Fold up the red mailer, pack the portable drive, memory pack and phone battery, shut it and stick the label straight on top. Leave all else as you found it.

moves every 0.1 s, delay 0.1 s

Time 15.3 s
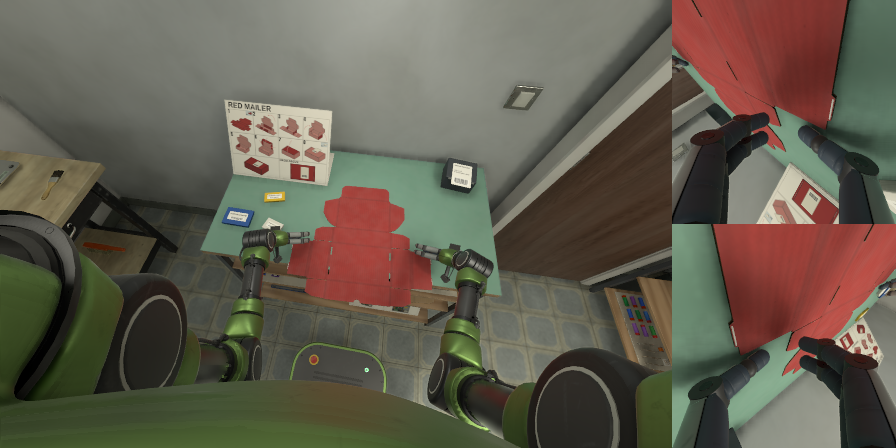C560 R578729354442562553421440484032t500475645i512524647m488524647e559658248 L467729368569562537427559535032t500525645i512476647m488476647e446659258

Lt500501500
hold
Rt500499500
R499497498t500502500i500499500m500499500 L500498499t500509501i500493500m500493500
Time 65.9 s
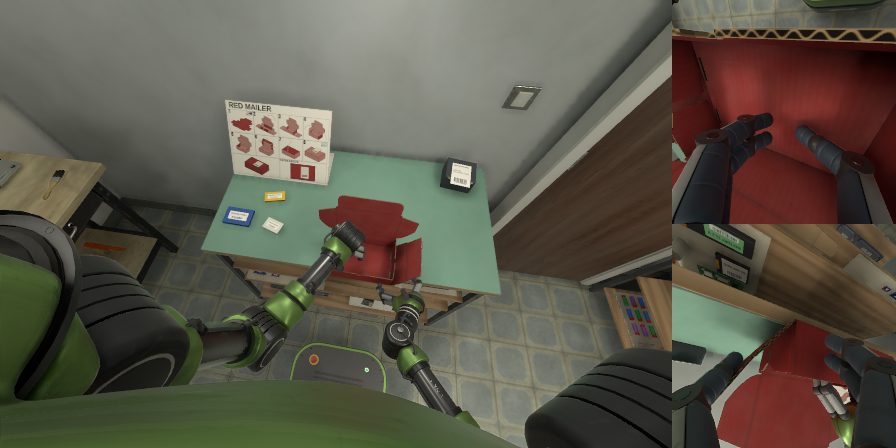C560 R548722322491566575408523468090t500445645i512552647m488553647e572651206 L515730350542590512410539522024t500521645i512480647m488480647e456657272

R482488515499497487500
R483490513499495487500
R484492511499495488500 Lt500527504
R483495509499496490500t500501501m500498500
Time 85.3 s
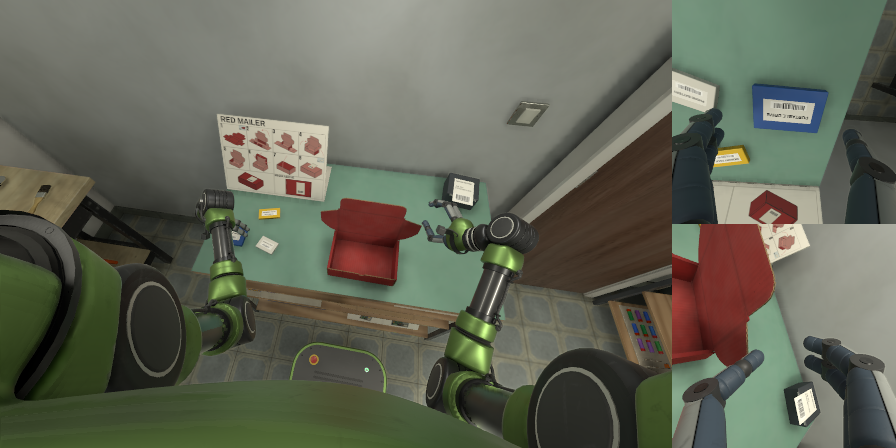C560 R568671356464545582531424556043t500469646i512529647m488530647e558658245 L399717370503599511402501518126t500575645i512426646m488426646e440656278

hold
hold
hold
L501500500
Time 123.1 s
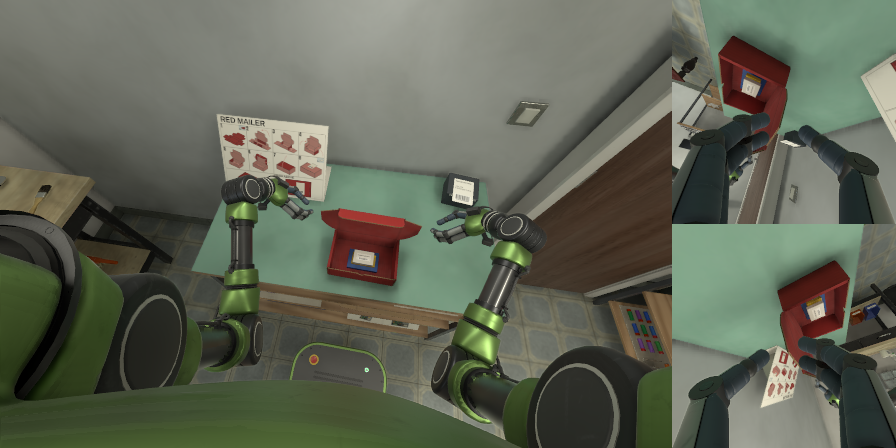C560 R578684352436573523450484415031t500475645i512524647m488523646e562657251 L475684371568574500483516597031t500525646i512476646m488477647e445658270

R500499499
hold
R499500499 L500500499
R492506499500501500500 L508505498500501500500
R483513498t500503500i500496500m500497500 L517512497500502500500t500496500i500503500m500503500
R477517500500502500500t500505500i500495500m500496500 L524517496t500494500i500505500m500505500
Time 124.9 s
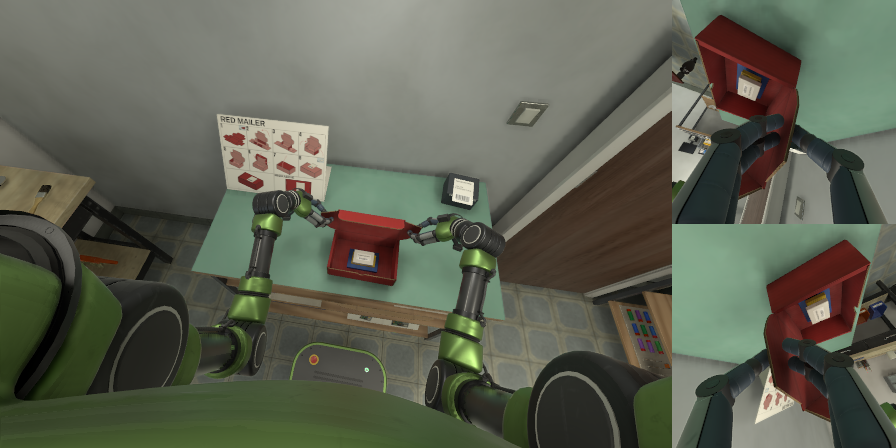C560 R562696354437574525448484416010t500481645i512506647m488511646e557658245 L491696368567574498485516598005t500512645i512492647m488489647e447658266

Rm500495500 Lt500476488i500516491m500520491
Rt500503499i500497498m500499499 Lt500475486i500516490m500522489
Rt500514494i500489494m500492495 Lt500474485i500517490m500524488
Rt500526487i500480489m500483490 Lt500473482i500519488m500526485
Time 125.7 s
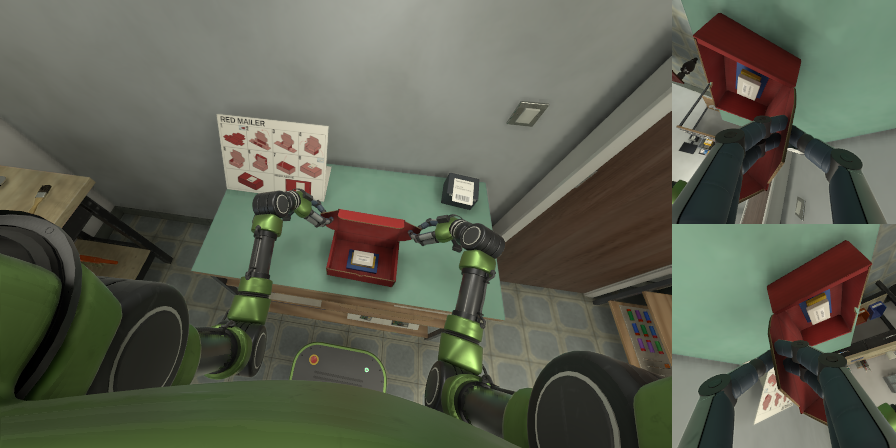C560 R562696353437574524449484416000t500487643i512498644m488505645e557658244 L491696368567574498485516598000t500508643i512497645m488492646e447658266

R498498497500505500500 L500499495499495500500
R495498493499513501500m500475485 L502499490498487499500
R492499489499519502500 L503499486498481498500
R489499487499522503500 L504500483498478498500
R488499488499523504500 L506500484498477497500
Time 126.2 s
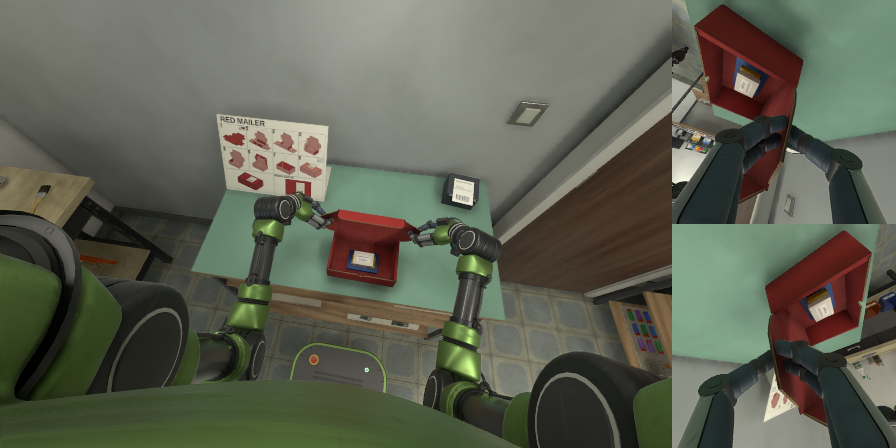C560 R561696352440573531439483423000t500487643i512498643m488504644e555658239 L491696366568573505474518595000t500508643i512497644m488492646e446658260

R488500490500523504500i500479486m500477486 L508500486498477497500
R488500493500523504500 L509501489498477496500
R488500494501523504500 L509501490499477496500t500472482i500523486m500525485
R488501494502523504500 L508501490500477496500
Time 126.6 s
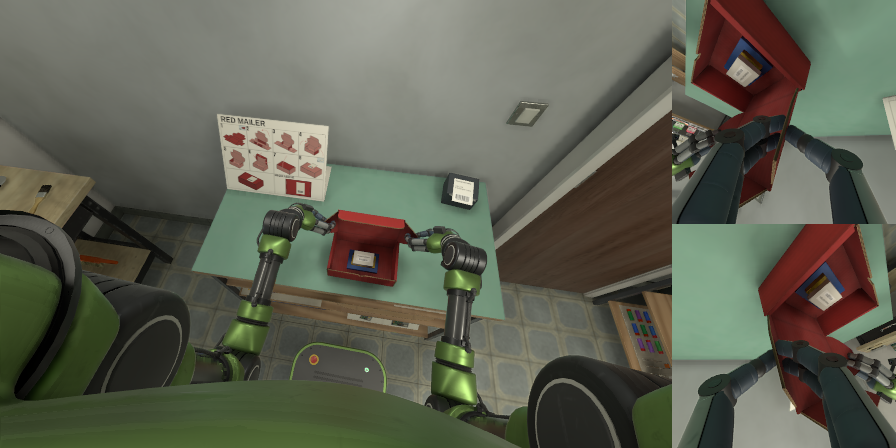C560 R558696349448572546421479443000t500487643i512498644m488503644e552658229 L493696362566572522449521584000t500508643i512496645m488493646e445658252

R488501493503523504500i500477485 L508501489502477496500
R488502493505523503500 L509502489504478495500i500525485
R488502493507522503500 L509503489506478495500
R488503493508522502500 L509504489507478495500
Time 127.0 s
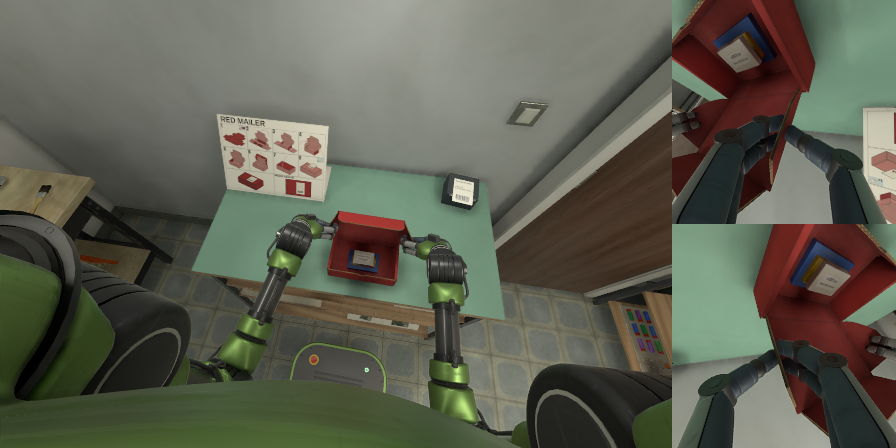C560 R555697347460568561409477466000t500487642i512499644m488503644e553657221 L495697360560569541429523566000t500508643i512495645m488493646e441657245

R488503494509521502500 L509504489507478495500
R489503494509520501500 L508504489508480495500
R490504494510518501500t500527485i500476484 L507504490508482495500
R491506492513515500500 L505507489512486495500
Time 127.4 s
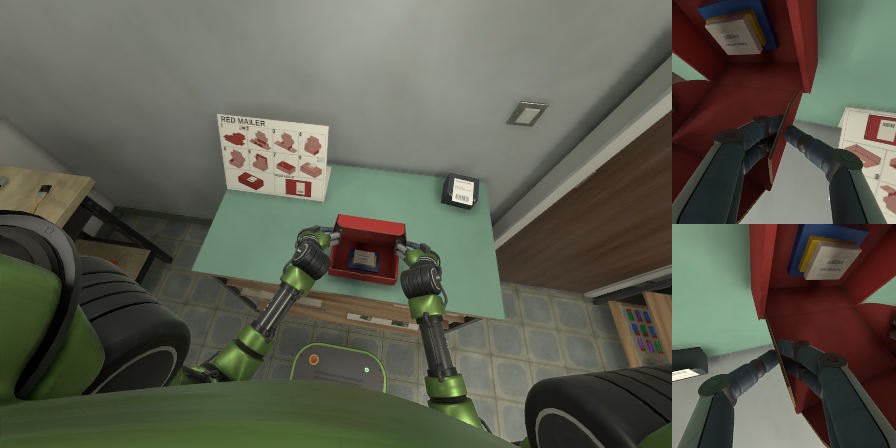C560 R552698345478561576403478489000t500487642i512499644m488503644e558656216 L497698357550561561415522547000t500508643i512495645m488494646e436657243

R492509490517511499500 L504510487516489495500
R494512487521507498500 L501513485520494495500
R495514485523503497500 L499515484522497495500
R496515486524499496500 L498517485523501495500
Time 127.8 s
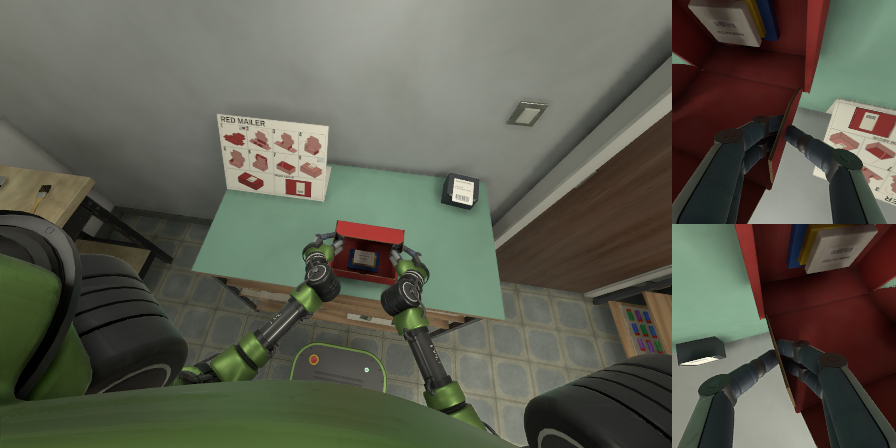C560 R550701343491547588402480501000t500487642i512499644m488503644e563654213 L498701353542547578409520537000t500507643i512495645m488493646e431656243

R497516487523497494500 L498518486523503496500
R498517489522496493500i500475483 L497519488523505498500
R499517489522495492500 L497519489523505499500t500474484
R499513492518496494500 L497516491518505499500t500487494i500512494m500512494
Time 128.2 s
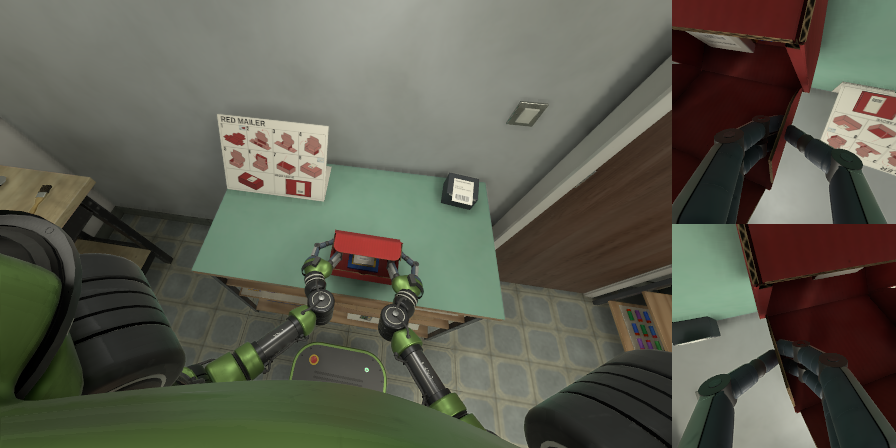C560 R549706338492522597401487494000t500487642i512499644m488503644e567654212 L497706349545522586411513544000t500507643i512495645m488493646e427655243

L499510494511503499500t500501500i500501500m500501500
Rt500526486i500473482 L499505497t500502500i500499500m500499500
Lt500503500i500498500m500497500
Lt500503499i500497499m500496499
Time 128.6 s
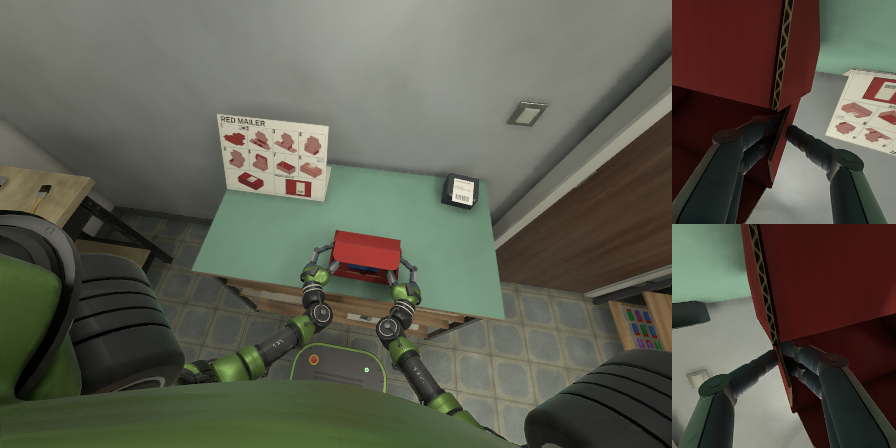C560 R548709336489507599401493489000t500488642i512500644m488502644e566655215 L497709347549507587413507549000t500510643i512494646m488492647e429656245

R500499499501499499500 Lt500510501i500488500m500489500
Ri500473481m500479487 Lt500512502i500486500m500489500
Lt500508502i500489501
Lt500504502
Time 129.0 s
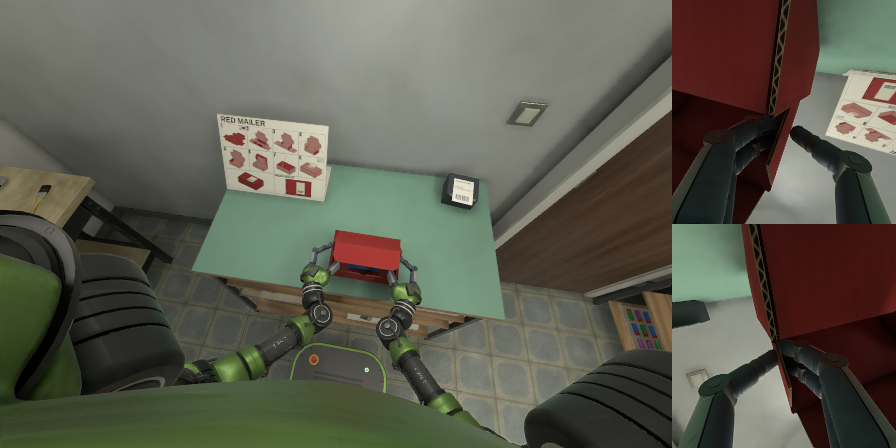C560 R548709336488507599401493489000t500488642i512500644m488502644e566655215 L497709347549507587413506549017t500518644i512485646m488484646e429656245

hold
hold
Ri500472480
L497500491
L494500478t500501500
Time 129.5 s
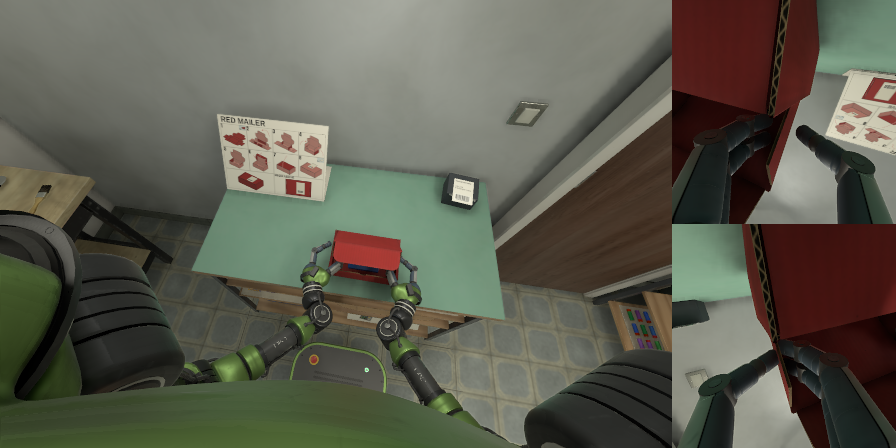C560 R548709336488507599401494489000t500488642i512500644m488502644e566655215 L497709347549507587413506549025t500522646i512480646m488479646e429656245

L489499467499500500500
L486498463498500501500i500499500m500499500
L479494471492499503500t500509500i500490500m500491500
L471488485483497506500t500517500i500482500m500482500
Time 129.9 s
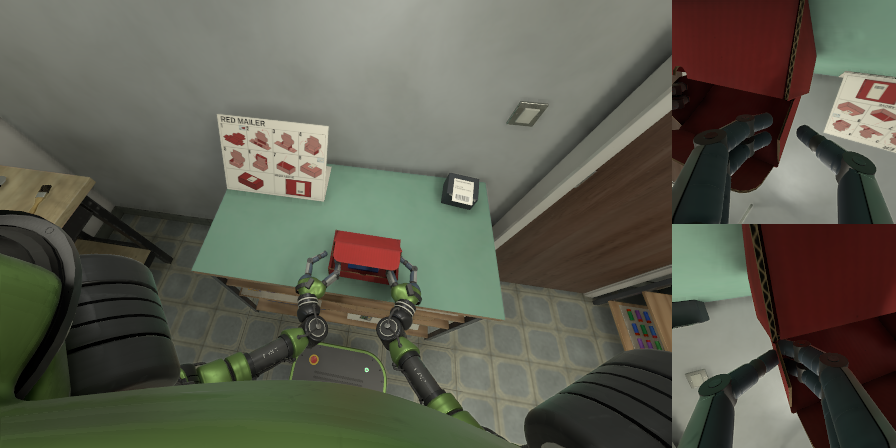C560 R548709336488507599401494489000t500488642i512500644m488502644e566655215 L493709336549509587413507549027t500523646i512479646m488479646e422654243

Rt500525487i500471479 L464482498475496508500t500524500i500475500m500476500
L460479505470495509500t500527500i500473500m500473500
L464478510469497509500t500522500i500478500m500478500
L471477516469501509500
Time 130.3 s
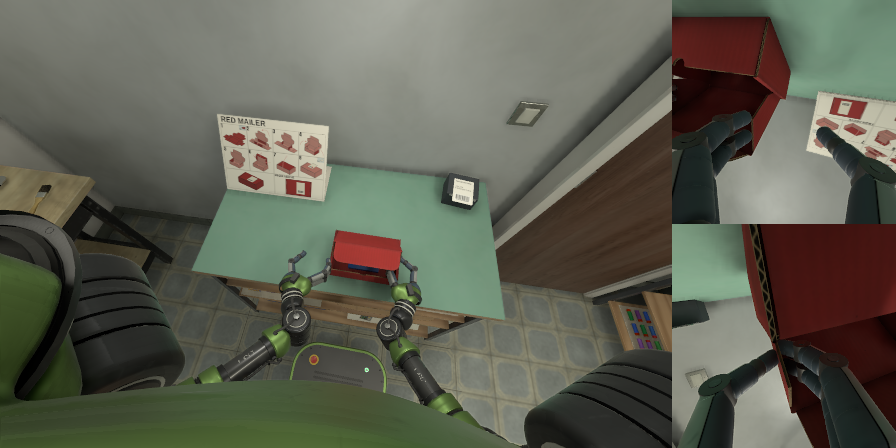C560 R549709336488507599401494489000t500487643i512500644m488502644e566655215 L480704335542540582409512541080t500549646i512452647m488453647e413648231

R501500499500500500500 L483478525471506508500
L493480533472511507500
L501483539472515506500
L507484543472518505500
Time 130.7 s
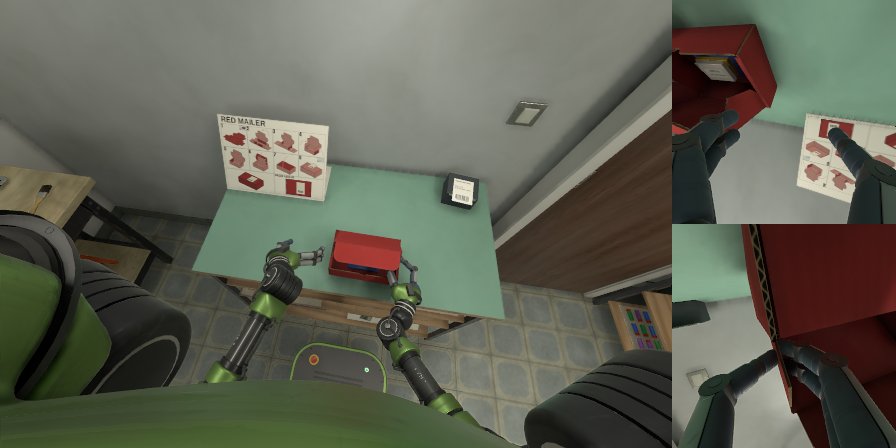C560 R549709337489507599401493489000t500487643i512500644m488502644e566655215 L474697344542569559411518542098t500559646i512443647m488443647e429650224

L511484546472520504500
Ri500471478 L513484547471521504500
L513483546471521504500
L514484545472520504500
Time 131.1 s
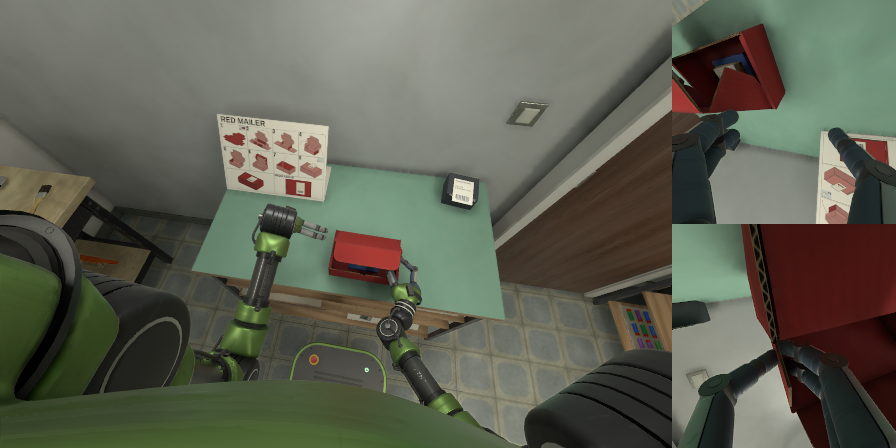C560 R549709336489507599401493489000t500487643i512500644m488502644e566655214 L478693360548585521421531553099t500559646i512443647m488443647e444658251

L518486540474519503500
L523490532476517502500
L533496519480515500500
Ri500470477 L545504505484513498500
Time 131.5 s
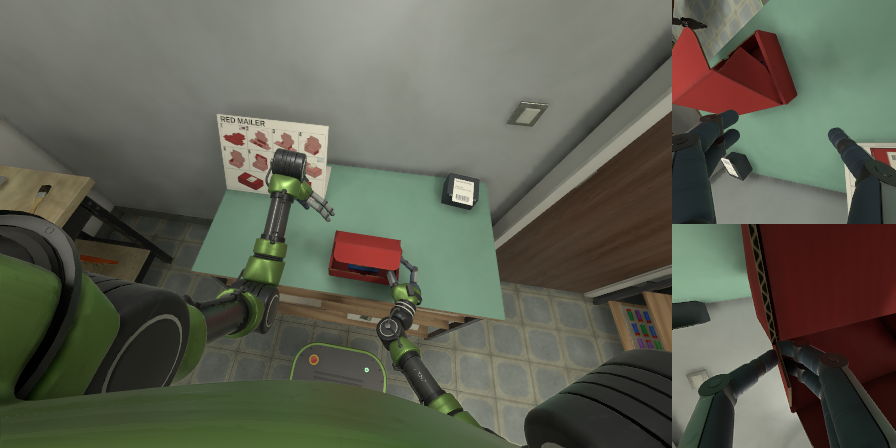C560 R549710336489507599401493489000t500487643i512500644m488502644e566654214 L485689372545587482433546558099t500559646i512443647m488443647e452654286

L554510494487511496500
L558514488489510495500
L560516486489509494500
R499499499 L561517485490509494500
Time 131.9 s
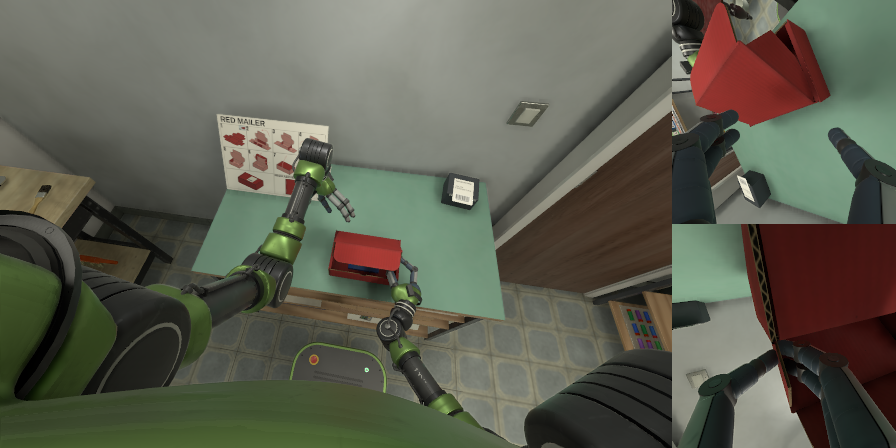C560 R549709336489507599401493489000t500487643i512500644m488502644e566654214 L503692370545581462444559558099t500559646i512443647m488443647e459648299

L561517485490509494500
L560516485490509494500
Rt500525488i500470476 L549513488492507495500
L529507492
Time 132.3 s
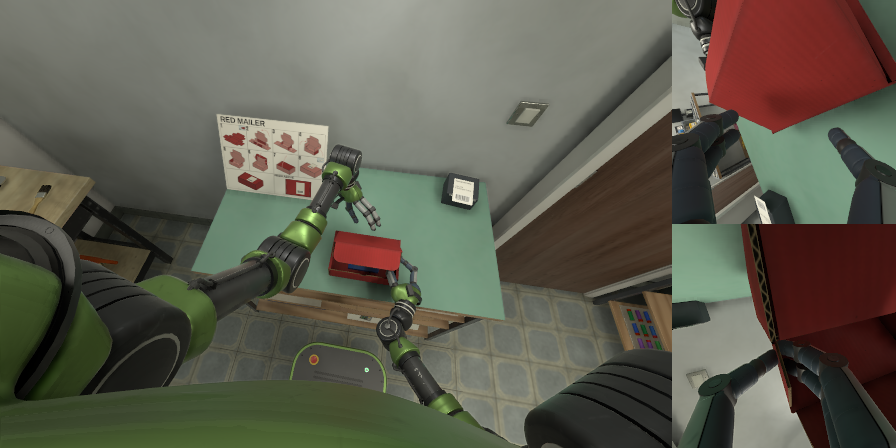C560 R548709336489507599401493489000t500487643i512500644m488502644e566654214 L525698365545571446455570555099t500559646i512443647m488443647e469642306

L510502496499501499500
hold
hold
hold
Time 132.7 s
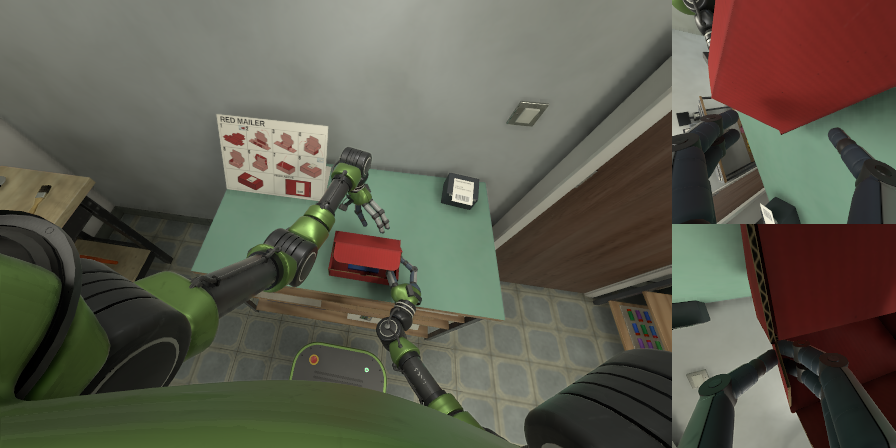C560 R548709336489507599401493489000t500487643i512499644m488502644e566654214 L530700363545569444457572554099t500559646i512443647m488443647e473639309

hold
hold
L499499500
R499499500
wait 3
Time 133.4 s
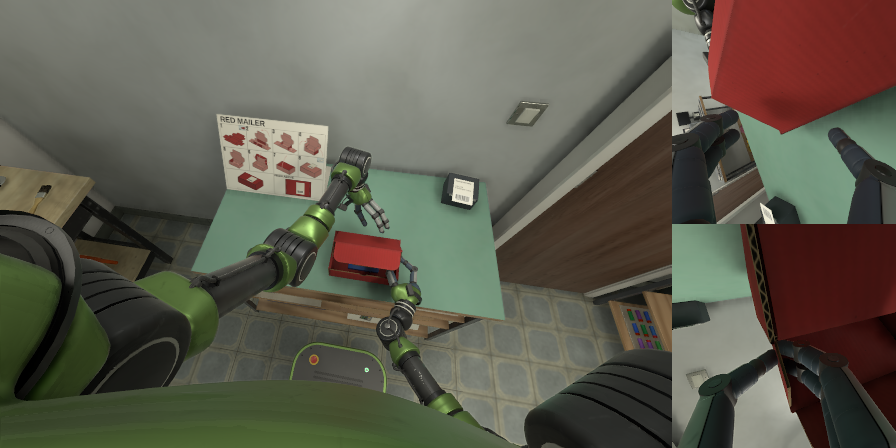C560 R548709336489507599401493489000t500487643i512499644m488502644e566654214 L530699364545569444457572554099t500559646i512443647m488443647e473639309

Rt500519492i500476483m500485491 L499510496500499500500
Rt500507497i500491495m500495497 L499519493500498500500
R499499498t500499500i500501500m500501500 L498525490500497500500
R499499497t500498500i500502500m500502500 L499521490501498501500
R498499491t500497500i500503500m500503500 L499516490503499502500
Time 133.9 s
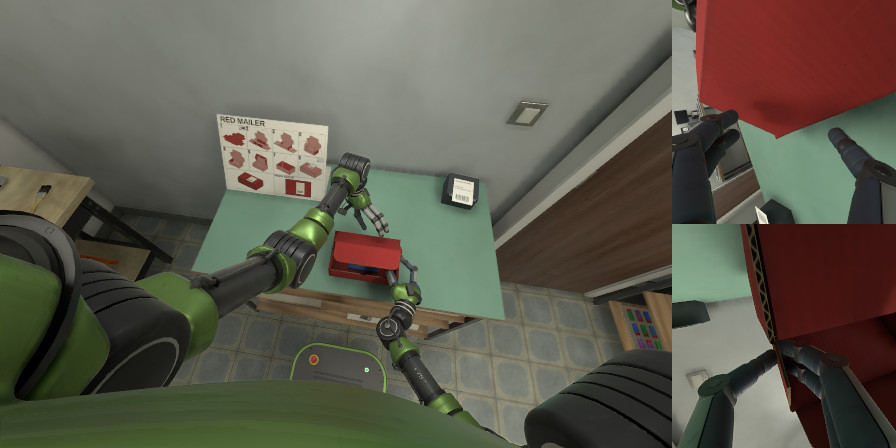C560 R548709336488507599401493489000t500486643i512500644m488503645e566654214 L530705362546569444456572553099t500559646i512443647m488443647e472640308

R498500483t500497500i500503500m500504500 L499511491503499503500
R496500471t500490501i500517501m500515501 L499506493503499502500
R495499463499500500500t500488502i500517502m500515502
R490495460496499501500t500493502i500515502 Li500503501
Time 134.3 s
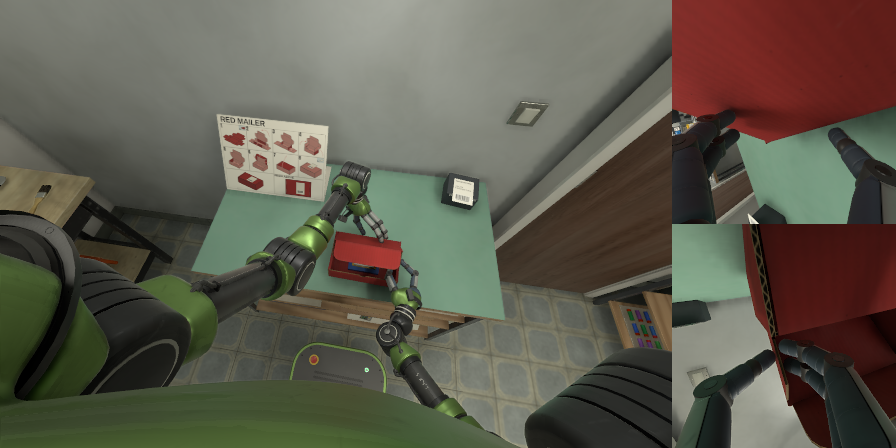C560 R548709331488507599401494489009t500481644i512506645m488508645e569653212 L530709360545572447453570554100t500559646i512440646m488443647e472642305

R486490462491499501500t500499501m500507501 Li500504501
R480484466486498501500t500505500
R475480469481498501500i500502500 Li500505501
R472477475478497501500t500503500
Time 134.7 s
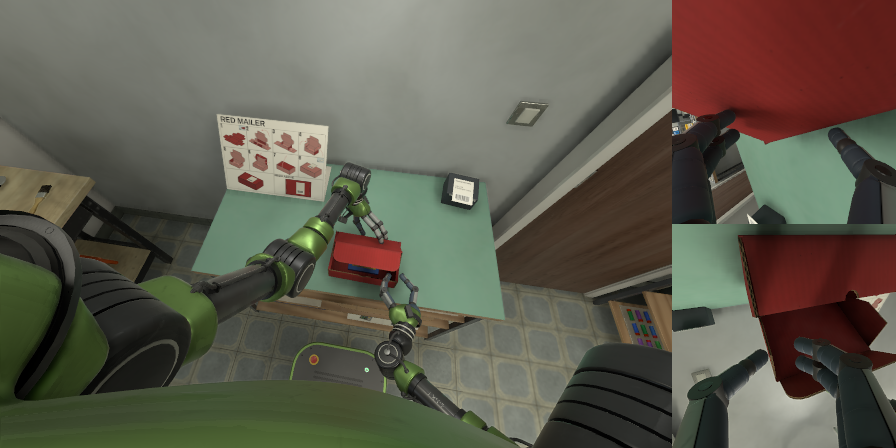C560 R543707318487516598401492489028t500475645i512520647m488520647e584649210 L530710359545572447453569555100t500559646i512440646m488443647e471642305

R470475482477498501500 Li500506501
R470471496477499502500 Li500506501
R469468508477500503500 Li500506501
R471467519478501503500 Li500506501
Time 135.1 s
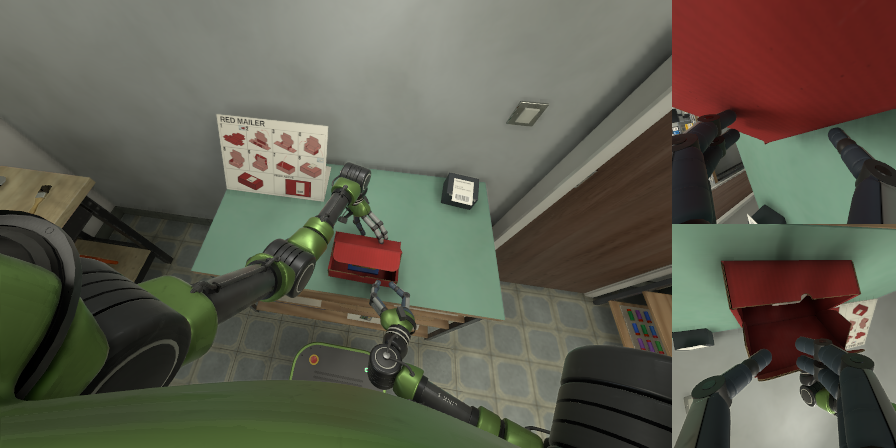C560 R533699311485542590401487490026t500478645i512521646m488521647e593647214 L529710359545572447453569555100t500559646i512441646m488443647e471642304

R474470523480501502500 Li500506501
R482485524486501501500 Li500506501
R491501523 Li500506501
R498514516501500499500 L499501498501501501500i500506501
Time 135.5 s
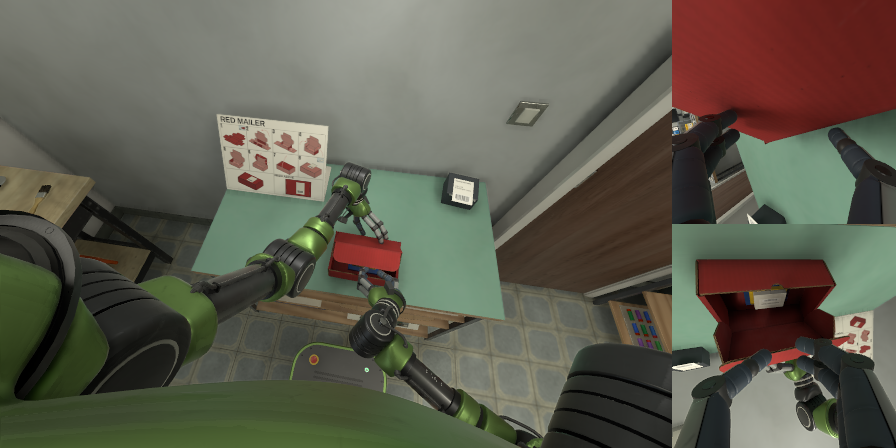C560 R525689318484562577402482495026t500478645i512521646m488521647e580652216 L530710359545572447453569555099t500559646i512442646m488443647e472642304

R501518510506500499500 Li500506501
R501521505508500499500 L500501497502502501500i500506501
R501521503508500499500 L500501497503502502500
R500519503507500499500 L500501497503503502500
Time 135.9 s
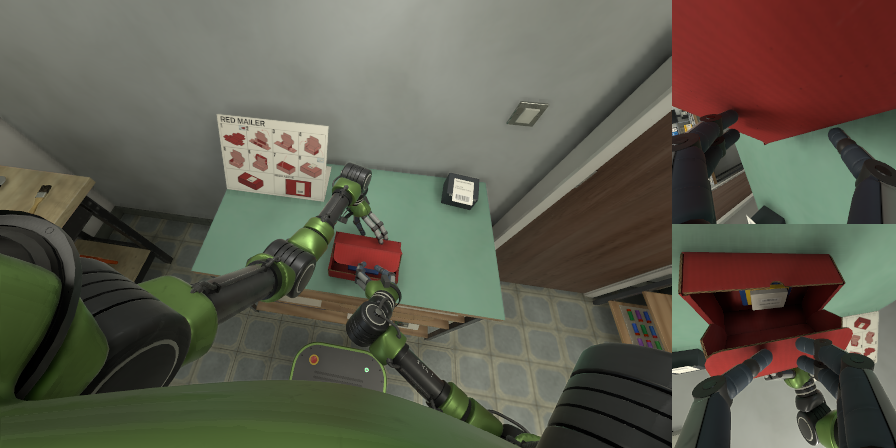C560 R525695323485559579402483494025t500479645i512521646m488521647e577653218 L530710359544573447453569555099t500559646i512443647m488443647e472642304

R500516503507500499500t500498501 L500501497504503503500
R500515503506500499500 L500501497504503503500
R500514503506500499500 L500501497505503503500
R500514503505500499500t500497501 L500501497505503503500i500503500
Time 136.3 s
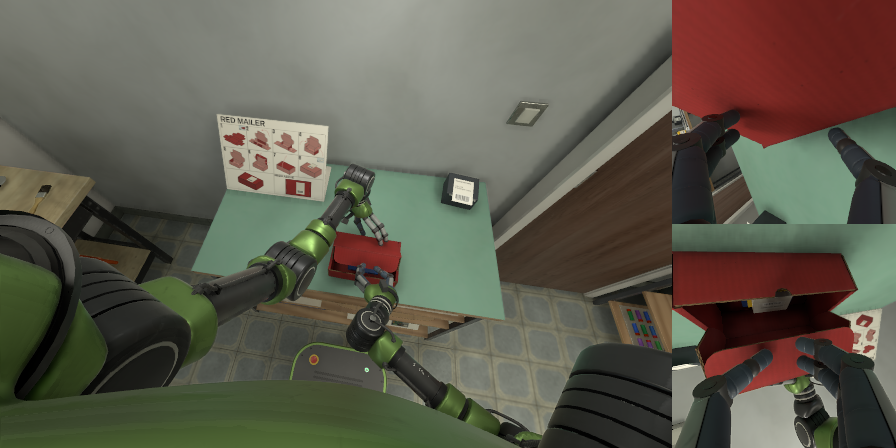C560 R525701325486553584401485493025t500479645i512521646m488521647e577653218 L530710359540576449453565560098t500559646i512444647m488443647e472643303

R499513503505500499500 L500502497505504504500
R499512502504500499500 L500502496505504504500i500502500
R499512502504499499500t500496501 L500502496505504504500i500501500
R500511501 L500502496506504504500i500501500
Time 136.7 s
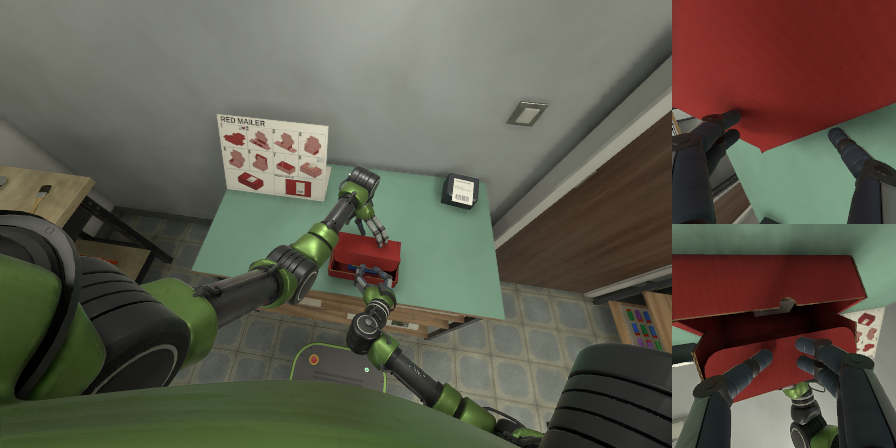C560 R525706326487547587401487493025t500479645i512521646m488521647e576654220 L530711358535580452453559565098t500559646i512445647m488443647e473644301

R500511500502500500500 L500502496506504504500
R500510499 L500502496506504503500i500500501
R499510498t500496501 L499503496506504503500
R499510498 L499503495506505503500i500499501
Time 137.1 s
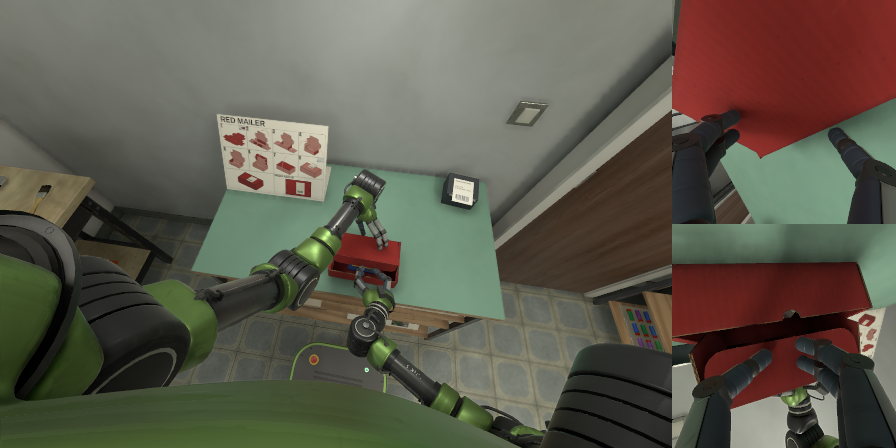C560 R525710326487545588401487492026t500478645i512521646m488521647e576654221 L530712357529585456453553571098t500559646i512445647m488443647e474645298

R499510498 L499503495506505504500i500499500
R499507497 L499504494507506504500
R499505496 L499505494509507505500
R499503495 L499505493510507505500
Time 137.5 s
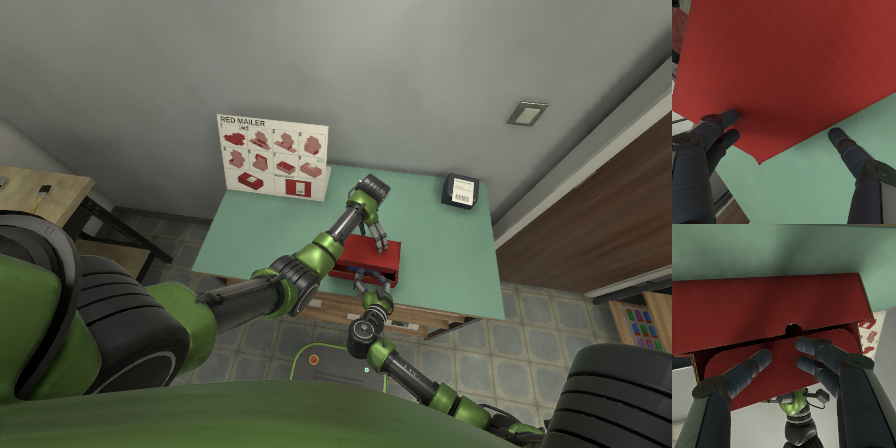C560 R525713325487545588401487492026t500478645i512521646m488521647e575655221 L530713356523589460455546577099t500559646i512443647m488443647e474646296

R499501493 L498506492511507506500
R503496485 L497507492512508506500i500501500
R508490477t500498500 L497508492513508506500
R512486471 L497508492513507505500
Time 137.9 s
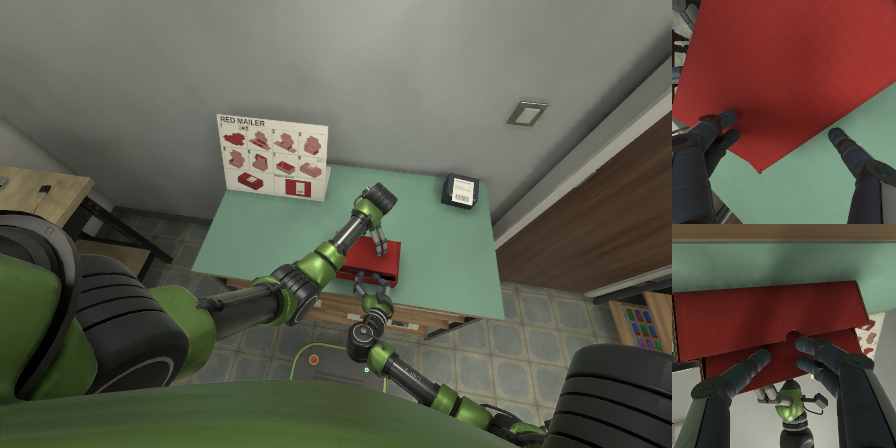C560 R525714322487545588401487492028t500476646i512521646m488521647e577654221 L530714355514594470459534585099t500559646i512441646m488443647e473648291

R514484469t500499500 L498507494512505505500i500503501
R514485469t500502500 L499506495512504504500
R513486471 L499506496511504504500i500503501
R508491480
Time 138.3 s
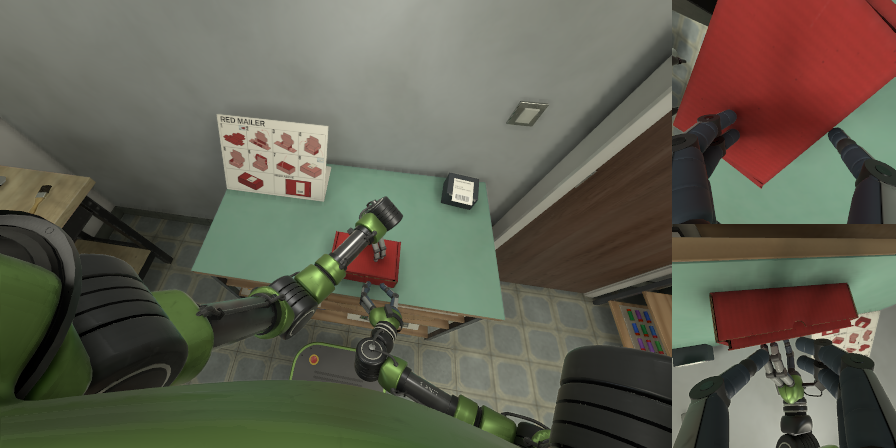C560 R530709312487545588401487492029t500475646i512521646m488521647e588650219 L529716354507598482464519591100t500559646i512441646m488443647e472651285

R503495489t500501500 L498503498504501501500
L498502499i500502500
R499499499
hold
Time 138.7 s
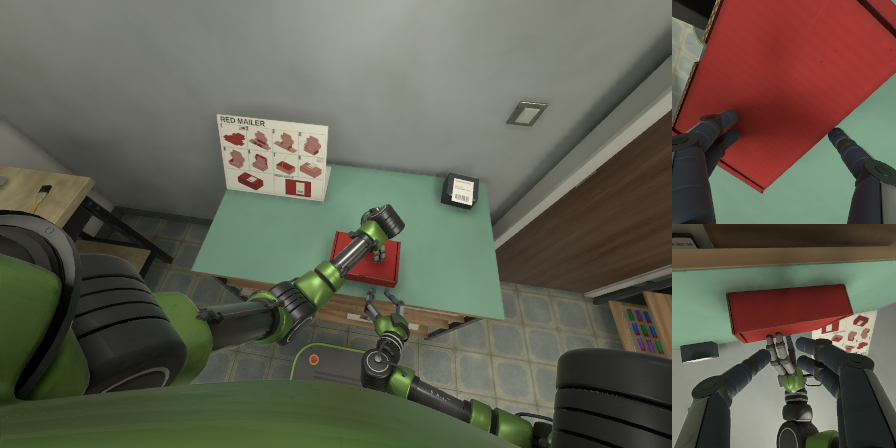C560 R532707307487545588401487492027t500477646i512521646m488521647e593648220 L529717353505599488465512593099t500559646i512442647m488442646e471652283

R502499500500501501500 L498499499t500497499i500505500m500505500
R517497503501506508500 L499490501t500490499i500506500
R535495507501513516500 L499480503t500489499i500509500m500509500
R549493509502518522500 L497474506502501499500t500488500i500512500m500513500
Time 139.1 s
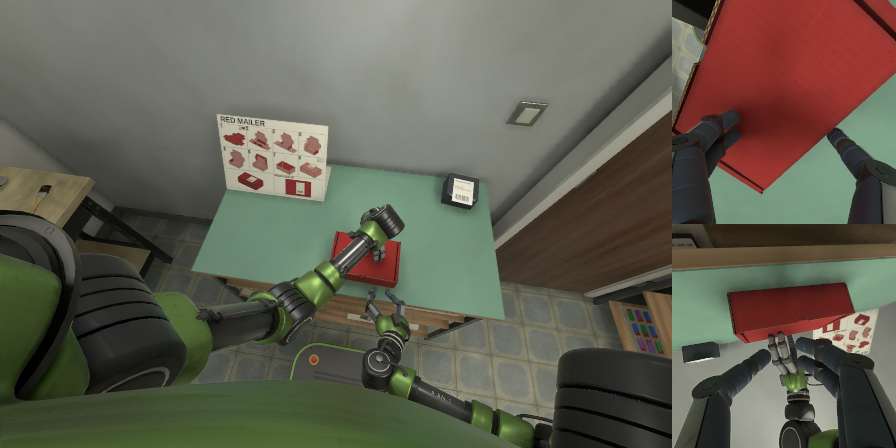C560 R533707307487544589401484494027t500477646i512521646m488521647e593648218 L529717353504599488465512593093t500555645i512446646m488445646e471652283

R552492509502520524500 L491475508503502497500t500487500i500512500m500513500
R550492509502519523500 L481482509504503494500t500487500i500512500m500513500
R547492510501518522500 L472488511505504490500t500488500i500512500m500512500
R544493514501517521500 L465494512507505488500t500488500i500512500m500512500
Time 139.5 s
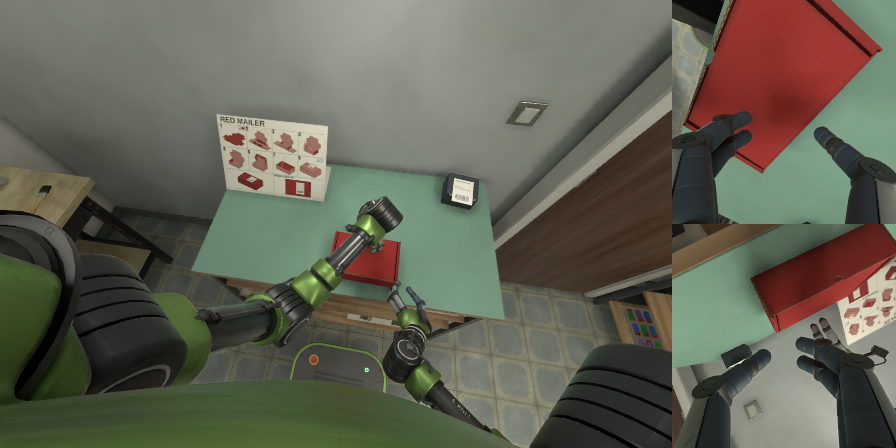C560 R551704311496541591411458515027t500477646i512521646m488521647e585643198 L526708356507599491467511594065t500540645i512459646m488458646e468653282

R543494519502517520500 L463495513508505487500t500488500i500512500m500512500
R543496526502516519500 L462496514508505487500t500488500i500512500m500512500
R544497535502516519500 L462495514508505487500t500488500i500512500m500512500
R543498543502515519500 L461495514508506487500t500488500i500512500m500512500
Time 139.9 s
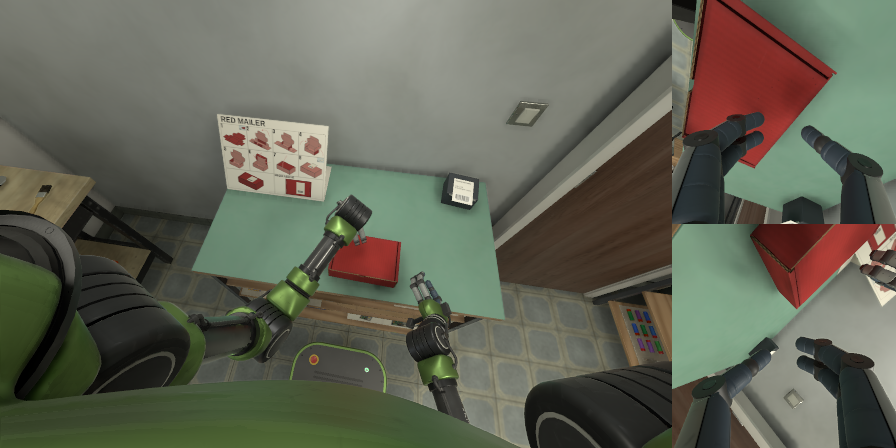C560 R566703316503539592426439529027t500477646i512521646m488521647e559644190 L516707361520598498474508596040t500528645i512470647m488470646e457656275

R540500549501515518500 L461495514508506486500t500495500i500511500m500511500
R537502552501514517500 L461495515508506486500t500495500i500505500m500505500
R536502554501513516500 L462496514508505486500t500498500i500505500m500505500
R535502553501513516500 L470496511507504490500t500492497i500504498m500504498
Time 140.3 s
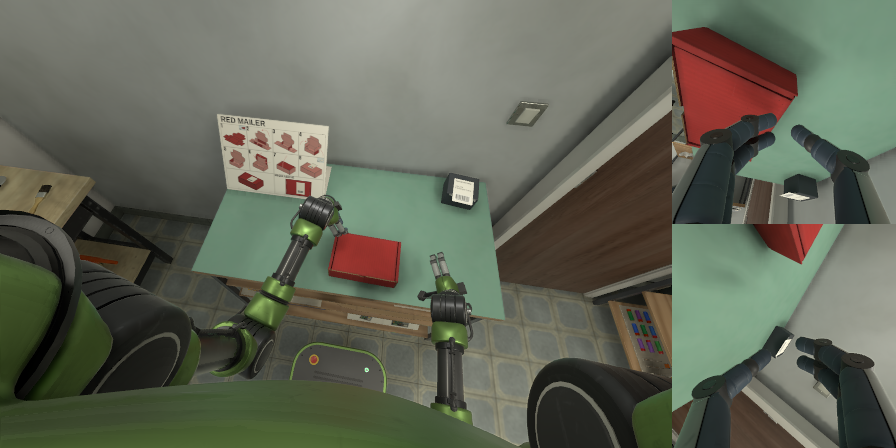C560 R582702334512539591451422540027t500477646i512521646m488521647e547653207 L501705367538592505483502598015t500516645i512484647m488484647e450658267

R535502553500513516500 L482497506505502494500t500499500i500501500m500501500
R535502553500513516500 L493499501502501498500t500493497i500505498m500505498
R535501554500513516500 Lt500503502i500500501m500500501
R535501554501513517500
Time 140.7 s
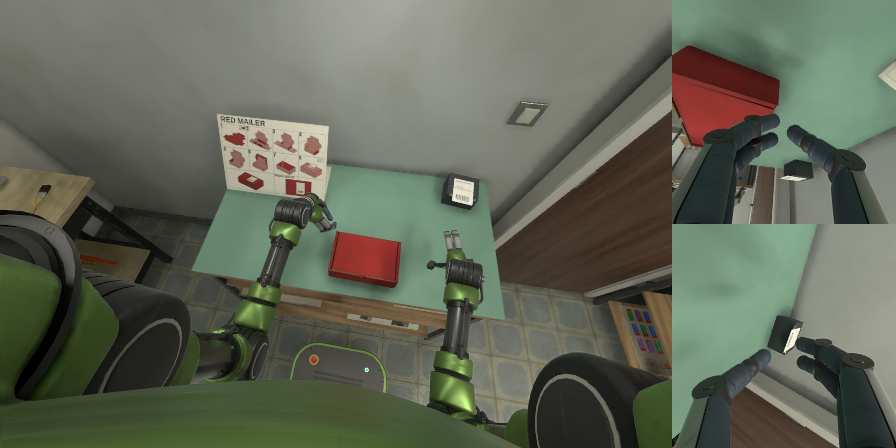C560 R595704353519541589474414545027t500477646i512521646m488521647e552658230 L494704370547588509486497599008t500512644i512487646m488487646e448658263

R535501553501514517500 Lt500504502i500498501
R535502553501514516500 L500499499
R535501553500513516500
R527500542500510513500
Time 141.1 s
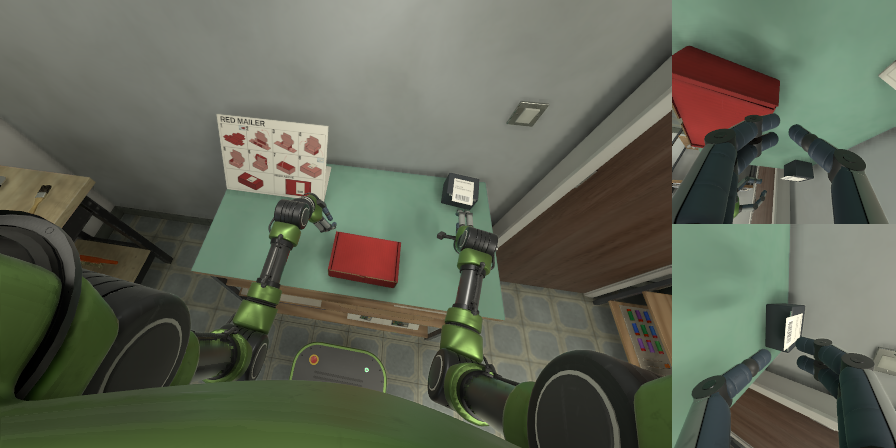C560 R608705372525544586500411545027t500477646i512521646m488521647e560657253 L494704369547588509486497599010t500514646i512487646m488487646e447658263

R515499523
hold
hold
R499498498
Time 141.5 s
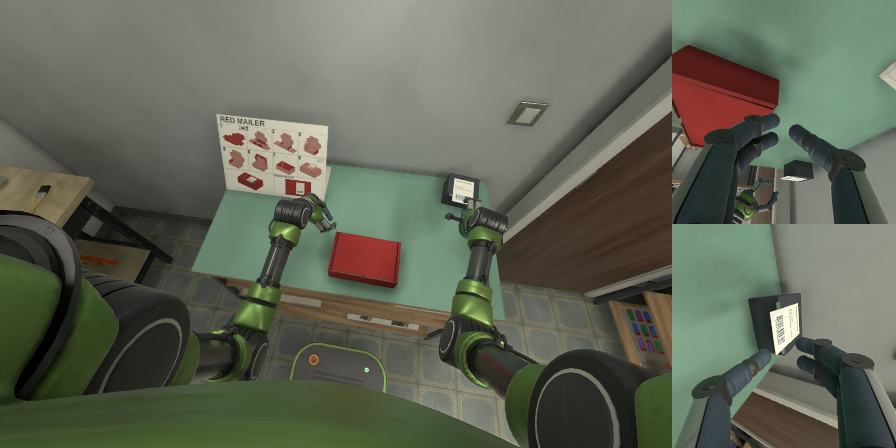C560 R615705383527547584514412545027t500477646i512521646m488521647e567654265 L493704369547588509486497599010t500514646i512487647m488487647e447658262

hold
hold
hold
R500500500 L501500499
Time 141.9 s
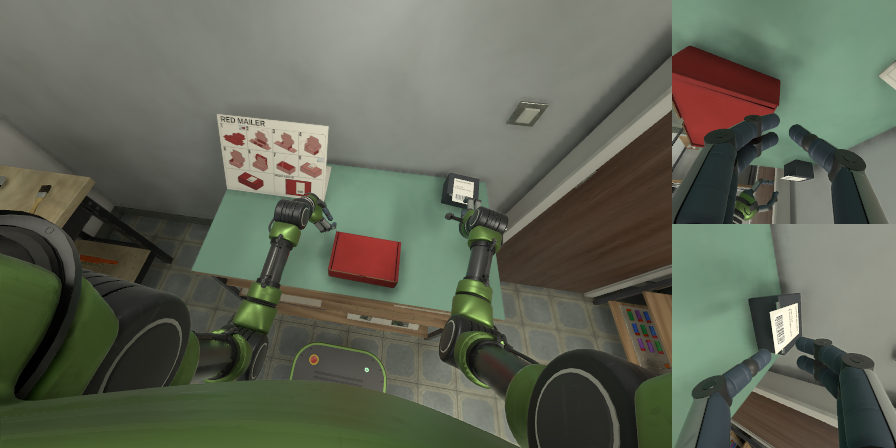C560 R615705383527547584514412545027t500477646i512521646m488521647e567654266 L494704369547588509486497599010t500514646i512487647m488487647e447658263

hold
L500500498
hold
hold
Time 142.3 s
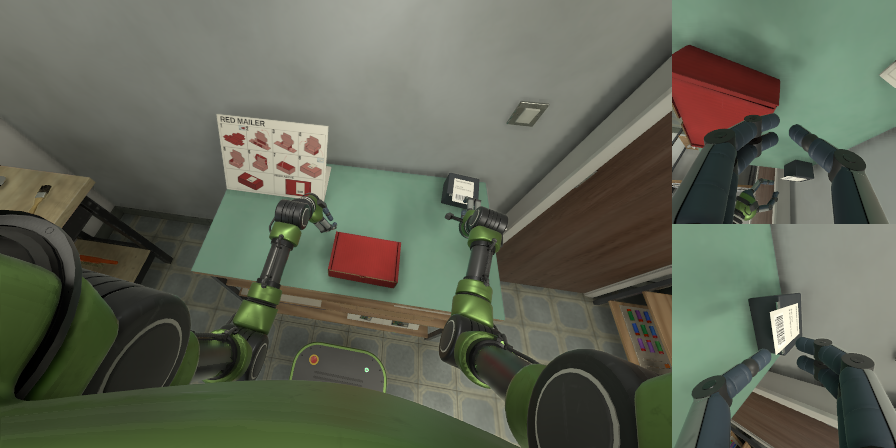C560 R615705383527547584514412545027t500477646i512521646m488521647e567654266 L494704369547588509486497599010t500514646i512487647m488487647e447658263

hold
R501513504505500498500t500501500
R503526509510500497500t500506498i500497499m500496499
R504530512511500497500t500504500i500497500m500497500
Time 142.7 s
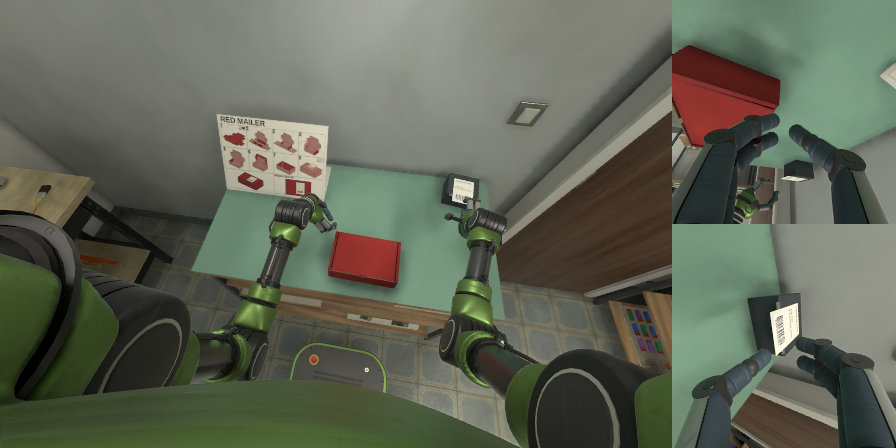C560 R615708385527544585513410542026t500478646i512521646m488521647e567654266 L494704369547588509486497599010t500514646i512487647m488487647e447658263

R504523514509500497500t500506498i500496499m500496499
R504513514t500500501i500499500m500499500
R503507514503500499500
R504502514t500498501i500500501
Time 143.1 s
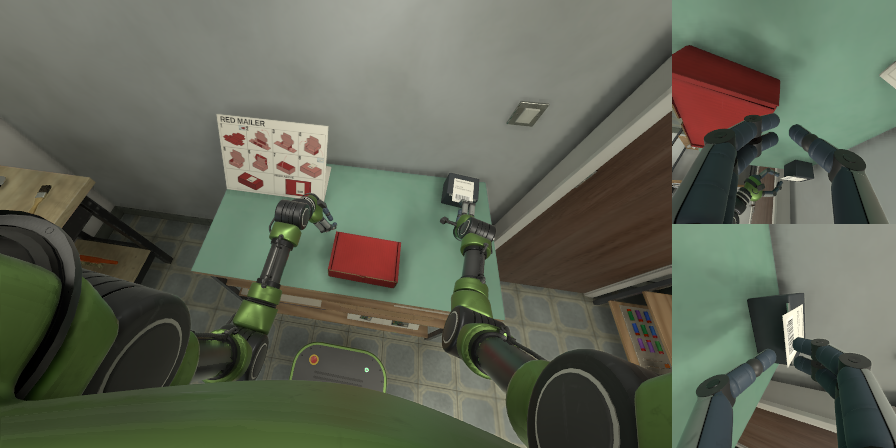C560 R617715390529535589510406533019t500482645i512518646m488518646e569652270 L494704369547588509486497599010t500514646i512487647m488487647e447658263

R504502514
R505501514
R504501513
R503500509
